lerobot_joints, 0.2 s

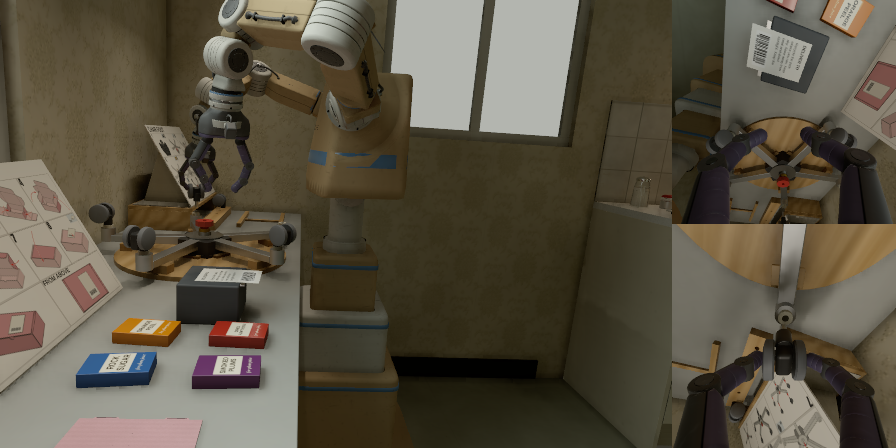R joints 113 3 -123 79 -75 15 140, 474 -194 942, 15 -26 -96, 93 38 4, 43, tips 0 -29 145, 0 30 146. L joints 156 74 -136 126 -83 27 -20, 289 392 1020, 7 -20 -98, 94 34 0, 36, tips 0 26 146, 0 -26 146. Torso joints 490. Base. Camera 129 1277 1125, -8 -98 -19, -100 6 6
{"right_j1.pos": 113.3, "right_j2.pos": 2.5, "right_j3.pos": -123.1, "right_j4.pos": 78.8, "right_j5.pos": -75.1, "right_j6.pos": 15.1, "right_j7.pos": 140.1, "right_grip.pos": 34, "right_thumb_x.pos": 0.0, "right_thumb_y.pos": -29.2, "right_thumb_z.pos": 145.4, "right_index_x.pos": 0.0, "right_index_y.pos": 30.2, "right_index_z.pos": 146.2, "left_j1.pos": 156.4, "left_j2.pos": 73.7, "left_j3.pos": -135.6, "left_j4.pos": 126.5, "left_j5.pos": -83.4, "left_j6.pos": 27.4, "left_j7.pos": -20.0, "left_grip.pos": 28, "left_thumb_x.pos": 0.0, "left_thumb_y.pos": 26.1, "left_thumb_z.pos": 145.7, "left_index_x.pos": 0.0, "left_index_y.pos": -26.2, "left_index_z.pos": 146.4, "t1.pos": 489.9, "forward.pos": 0.0, "left.pos": 0.0, "turn_left.pos": 0.0}

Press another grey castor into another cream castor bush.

{"right_j1.pos": 111.8, "right_j2.pos": 0.3, "right_j3.pos": -123.0, "right_j4.pos": 76.2, "right_j5.pos": -75.5, "right_j6.pos": 15.2, "right_j7.pos": 142.2, "right_grip.pos": 22, "right_thumb_x.pos": 0.0, "right_thumb_y.pos": 0.8, "right_thumb_z.pos": 133.5, "right_index_x.pos": 0.0, "right_index_y.pos": -16.2, "right_index_z.pos": 123.3, "left_j1.pos": 156.4, "left_j2.pos": 73.7, "left_j3.pos": -135.5, "left_j4.pos": 126.5, "left_j5.pos": -83.4, "left_j6.pos": 27.5, "left_j7.pos": -19.9, "left_grip.pos": 28, "left_thumb_x.pos": 0.0, "left_thumb_y.pos": 26.7, "left_thumb_z.pos": 146.0, "left_index_x.pos": 0.0, "left_index_y.pos": -26.3, "left_index_z.pos": 146.4, "t1.pos": 489.9, "forward.pos": 0.0, "left.pos": -0.1, "turn_left.pos": 0.0}
